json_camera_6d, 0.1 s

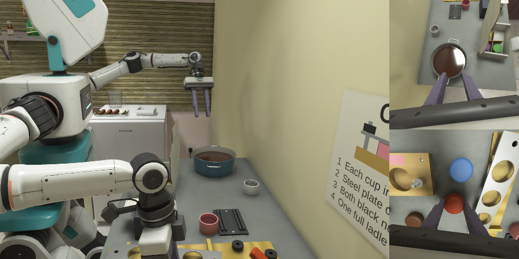R -42 322 526, 15 95 27, 6 -28 96, 52. L 34 -69 1154, 11 98 -16, -96 6 -27, 40. Base. Camera 1306, 2 -96 -28
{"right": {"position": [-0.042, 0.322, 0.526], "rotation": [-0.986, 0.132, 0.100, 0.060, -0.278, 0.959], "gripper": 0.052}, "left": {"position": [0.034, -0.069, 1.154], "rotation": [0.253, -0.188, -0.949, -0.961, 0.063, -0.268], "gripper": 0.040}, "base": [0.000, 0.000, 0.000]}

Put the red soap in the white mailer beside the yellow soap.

{"right": {"position": [-0.041, 0.305, 0.521], "rotation": [-0.986, 0.133, 0.100, 0.060, -0.277, 0.959], "gripper": 0.039}, "left": {"position": [0.034, -0.069, 1.154], "rotation": [0.253, -0.188, -0.949, -0.961, 0.063, -0.268], "gripper": 0.040}, "base": [0.000, 0.000, 0.000]}
